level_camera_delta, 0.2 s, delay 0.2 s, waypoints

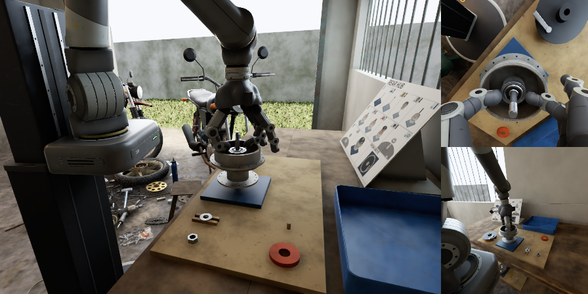R 38 226 636, 0 100 0, 93 0 38, 40, tips 0 -34 158, 30 95 176, 0 29 160, -30 95 176. Camera 361, -1 33 94, 100 3 0

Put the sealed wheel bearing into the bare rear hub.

R500494500500500500501t500500500i500504498m500500500r500504498
